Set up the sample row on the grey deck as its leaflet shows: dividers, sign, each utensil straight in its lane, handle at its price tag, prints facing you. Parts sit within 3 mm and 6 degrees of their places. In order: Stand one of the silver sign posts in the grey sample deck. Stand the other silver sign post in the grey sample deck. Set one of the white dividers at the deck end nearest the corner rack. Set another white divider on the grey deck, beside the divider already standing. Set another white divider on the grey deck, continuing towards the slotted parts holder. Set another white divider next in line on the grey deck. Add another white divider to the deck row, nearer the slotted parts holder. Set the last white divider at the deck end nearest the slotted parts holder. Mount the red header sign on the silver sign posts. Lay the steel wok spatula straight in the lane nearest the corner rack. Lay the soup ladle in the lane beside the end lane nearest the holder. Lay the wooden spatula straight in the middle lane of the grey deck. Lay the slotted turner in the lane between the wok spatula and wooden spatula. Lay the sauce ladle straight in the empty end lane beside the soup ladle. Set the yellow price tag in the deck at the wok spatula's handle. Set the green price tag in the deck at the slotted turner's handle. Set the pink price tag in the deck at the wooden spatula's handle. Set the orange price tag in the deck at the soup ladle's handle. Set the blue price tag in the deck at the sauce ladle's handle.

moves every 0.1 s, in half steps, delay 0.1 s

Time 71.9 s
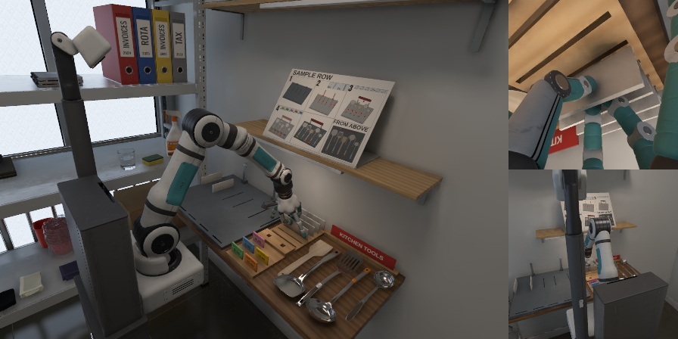C524 R547673510530594514572468562002t500491645i594469643m506507647r494507646l401468640e460556452

R405484527495492504500
R396492538494490506500t500514491i497501501m491489491l504501502
R394496542493490508500l504501502
R394496542493490508500
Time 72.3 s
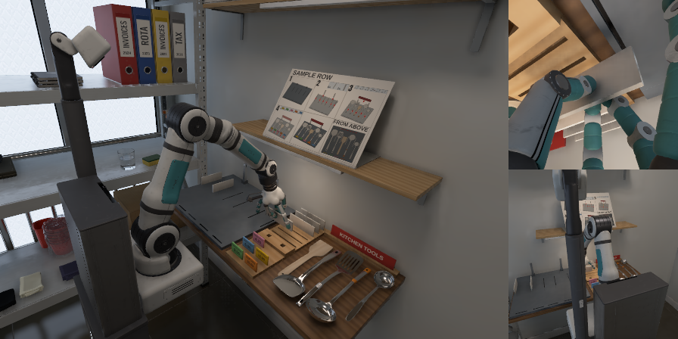C524 R528669516527595513569472567002t500491646i590471644m506507647r494507646l407470643e450552449

R394496542493490508500
R395496545494488506500
R404498549494486506500
R418496553494482506500
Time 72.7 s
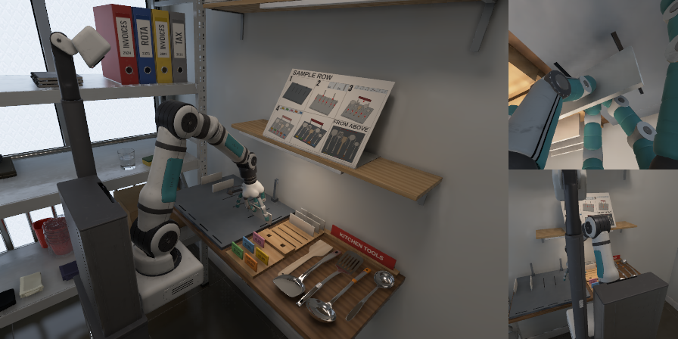C524 R502668527521597510563479575002t500491645i590471645m506507647r494507646l410471645e442551451

R441498552495470504500
R459500546498456503500
R472498546498448503500
R476498548497448501500
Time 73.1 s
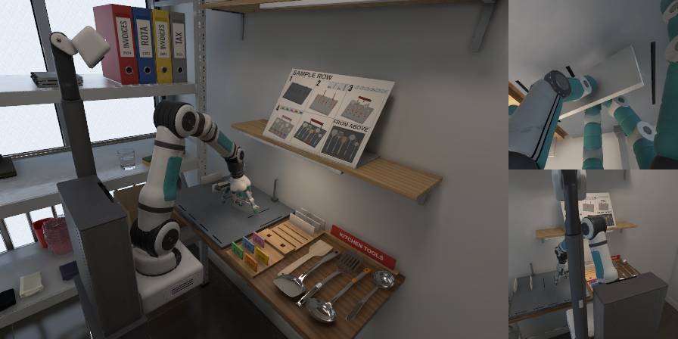C524 R490668538516598511542483589002t500491645i590471645m506507647r494507646l410471645e441552455

R478500552497448501500
R478500552497448501500
R478500552497448501500
R480500553497450501500m491490492r510489491
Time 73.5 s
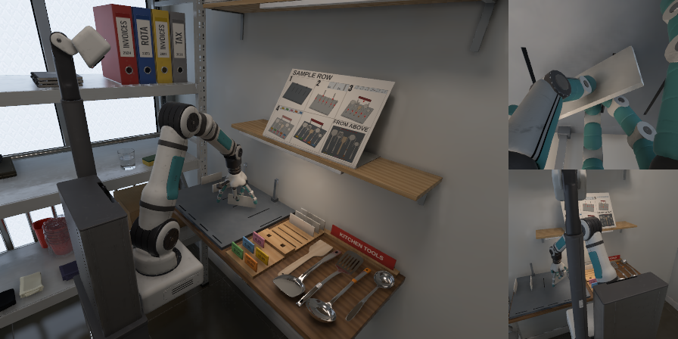C524 R485669550511599513505486599002t500491645i590471645m506507647r494507646l410471645e443555463

R479498555497450501500
R479498555498448499500
R478498552498448499500
R478500552497448501500
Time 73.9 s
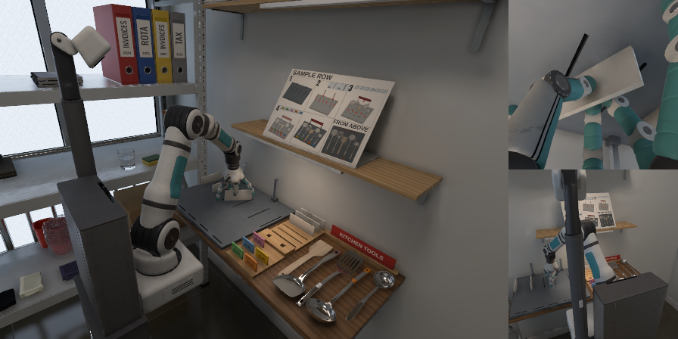C524 R481669561506599514471488595002t500491645i590471645m506507647r494507646l410471645e444558469

R479500550499450502500
R480502548499456502500t501515490
R482506540500472500500
R484508532500488500500
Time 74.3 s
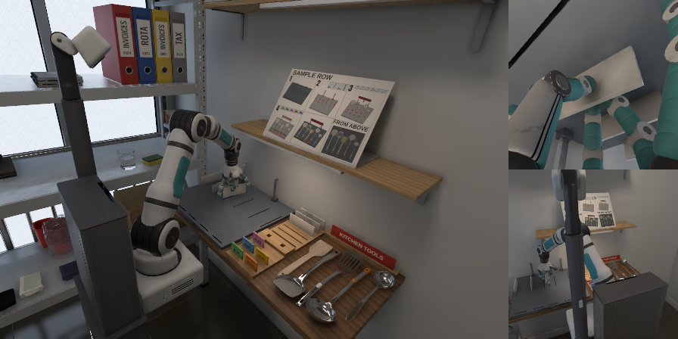C524 R476670573500599513439490579002t500491645i590471645m506507647r494507646l410471645e445564477

R490504517
hold
hold
hold
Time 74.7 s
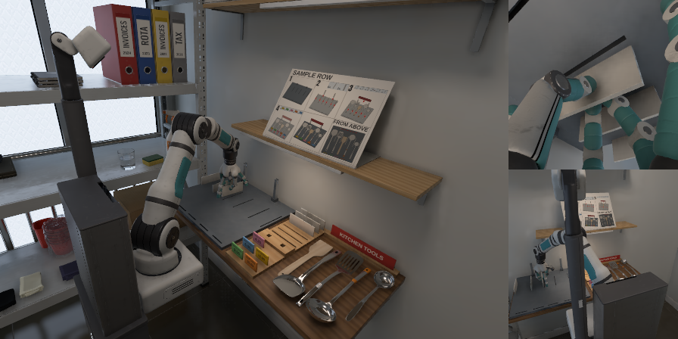C524 R474671577500599513435490575002t500492645i590471645m506507647r494507646l410471645e445566481

hold
hold
R504504493508500493500m492491493r511488491
R506510490514500487500
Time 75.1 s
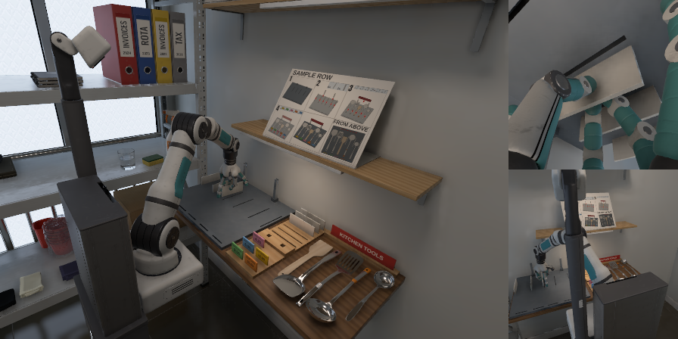C524 R475672577502599515435490575002t500492645i590471645m506507647r494507646l410471645e445565480

R501512489
R500514496
R503518499499500502500
R503518499497500505500t501511493m493493495r508491493
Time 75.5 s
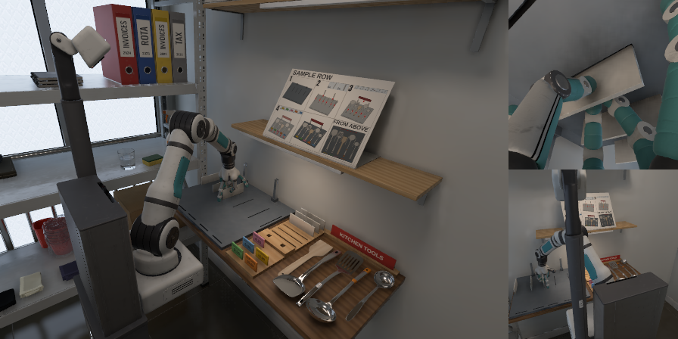C524 R475676577505598518434489575002t500492645i590471645m507507647r495507647l410471645e444565480

R502510497t500504498m497498498r503497498
R501502498499500502500t500499500m499500500r499500500
R501502498m500500499r499500500
Rt500499500r499500500
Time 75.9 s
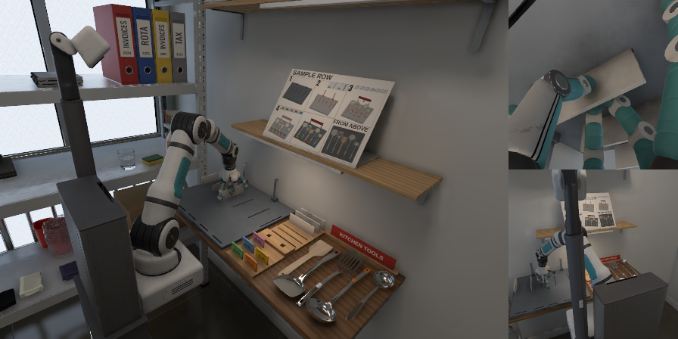C524 R475677576503598517434489575006t500490646i590471645m508509648r494509647l410471645e445566481

Rt500499499m500501499
Rt500497500m501502500r498502500
Rt500493500i508498496m503505499r497505499l492498496
Ri513496493l487496492
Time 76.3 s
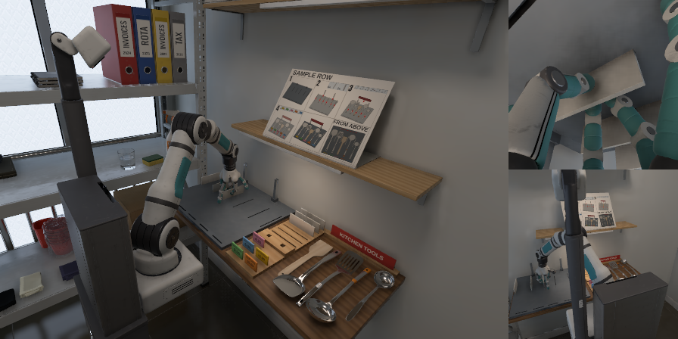C524 R475677576503598517434489575011t500486645i591470644m509510647r492511647l409470644e445566481

Rt500497501i513496492m501503500l487496492
Ri513496491l488496491
Ri511496492m500501500l490496492
Ri508497493l492497493
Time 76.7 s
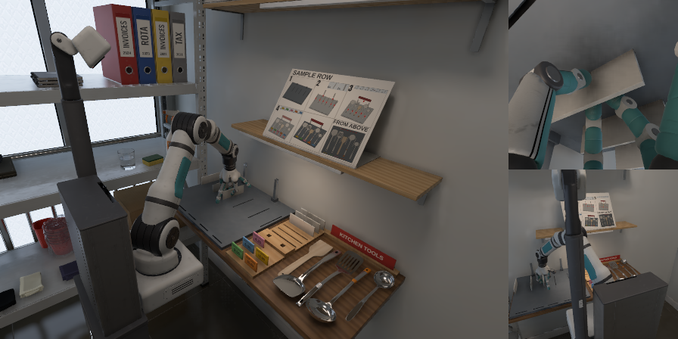C524 R475677576503598517434489575018t500483646i606466635m510514647r490514646l395466635e445566481

Rl495498496
Ri503499497l497499497
R499494497501500498500i502499498
R495478493507500492500
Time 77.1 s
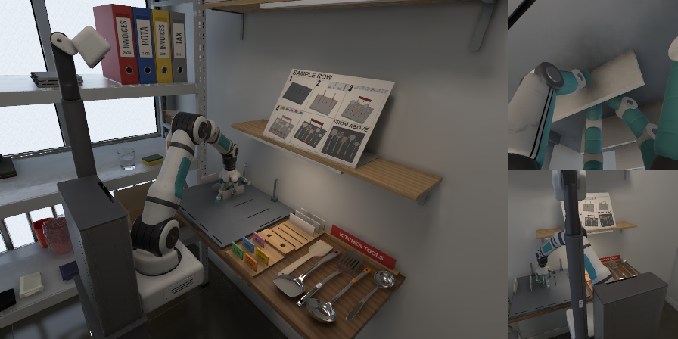C524 R475677576503598517434489575018t500483646i610464632m510514647r490514646l388463630e445566480

R491458488512500486500i504499496
R496444479516504484500i504499496
R506446469515512485500
R533468450509528496500
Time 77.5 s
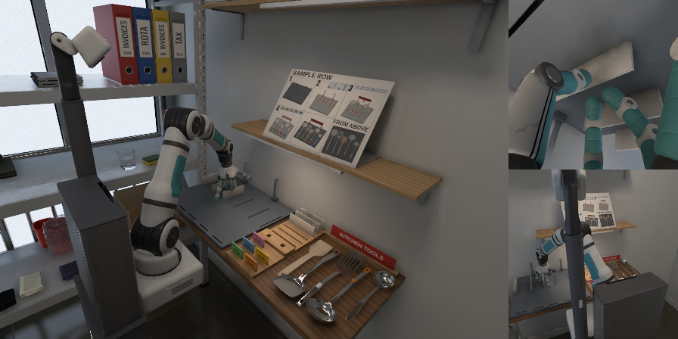C524 R475667573514595527436488576018t500483646i610464632m510514647r490514646l388463629e440558470

R559490432505544507500i503499497
R575502423505550512500
R576502421503552511500i504499496
R574500420503552511500
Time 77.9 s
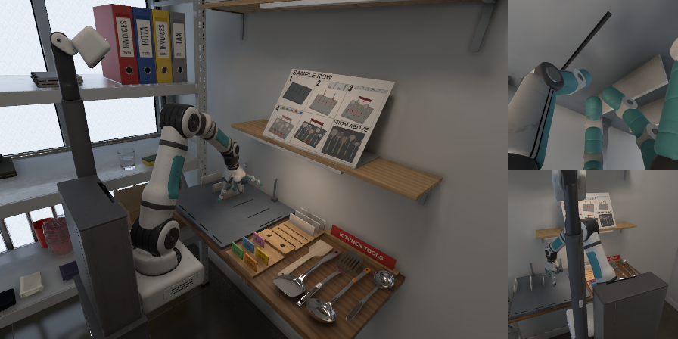C524 R487666560517595526463482591018t500483646i610464631m510514647r490514646l388463629e442555463

R574500420503552511500
R578500422503552511500i503499497
R578500426503552511500
R576500437507546508500
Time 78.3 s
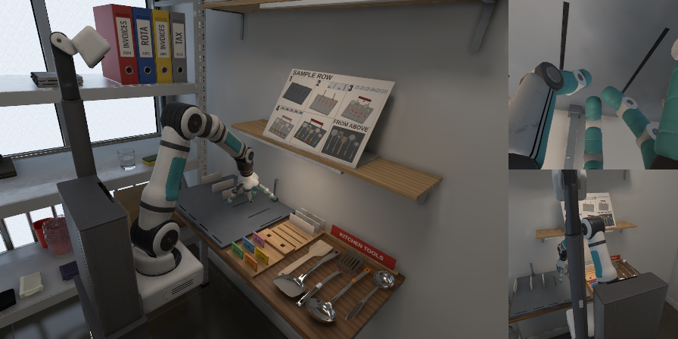C524 R504667543518596521502478598018t500483646i611464631m510514647r490514646l388463629e445553457

R574500445508538502500
R576500453510536499500
R578500459511534497500
R580500460510534494500
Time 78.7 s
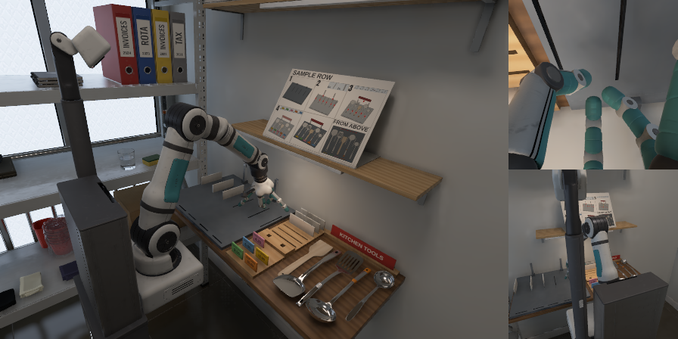C524 R523667531523595523534471589018t500483646i612464630m510514647r490514646l388463629e451553453

R580500460510534494500
R579500461512534495500
R579500461512534495500
R579500461512534495500
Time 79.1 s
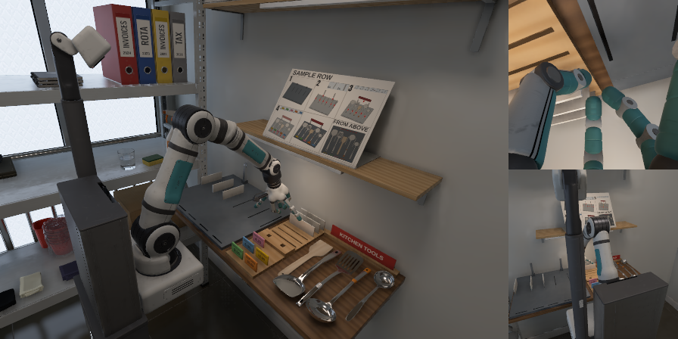C524 R541667523531592523554462575018t500483646i612464630m510514647r490514646l388463629e456555452

R575500464509532496500
R562500471508526498500
R545498477506520497500
R524498486
